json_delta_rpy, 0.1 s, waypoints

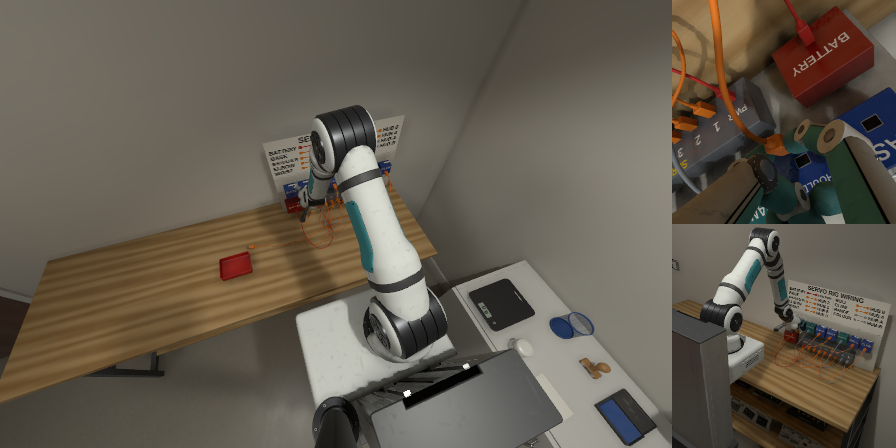R 706 57 152, 66 0 -75, 75 0 66, 35, tips 0 28 100, 11 -2 144, 16 19 107, -16 18 107, -15 -4 147. Camera 11 164 949, 53 -19 -83, -33 -95 0

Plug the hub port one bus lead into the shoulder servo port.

{"arm": {"position": {"x": 1.2, "y": -0.6, "z": 3.9}, "rotation": {"roll": -2.3, "pitch": 0.1, "yaw": -0.1}, "grip": 0.23, "thumb": {"thumb_x": 0.0, "thumb_y": -0.1, "thumb_z": 0.1}, "index": {"index_x": -11.3, "index_y": 1.5, "index_z": -6.4}, "middle": {"middle_x": 0.1, "middle_y": 0.5, "middle_z": 0.0}, "ring": {"ring_x": 0.0, "ring_y": 1.9, "ring_z": 0.3}, "little": {"little_x": 12.5, "little_y": 1.8, "little_z": -5.8}}}
